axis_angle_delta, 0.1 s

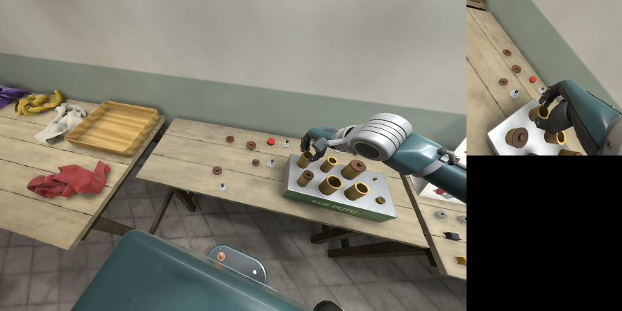R 496 -103 191, 0 1 -100, 86 51 0, 27, tips 15 25 125, 24 67 126, 6 67 125, -10 40 66, -21 39 60. Base. Camera 121 22 618, 53 21 -82, 36 -93 0

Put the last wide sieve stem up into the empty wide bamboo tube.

position: 1.8 4.7 -2.7; rotation: 0.05 0.06 -1.00 1.0; gripper: 2.0; thumb: 0.1 0.7 -0.2; index: -0.1 -0.4 -0.1; middle: 0.0 -0.4 -0.1; ring: 0.0 0.0 -0.1; little: 0.0 0.0 -0.1
base: 0.0 0.0 0.0
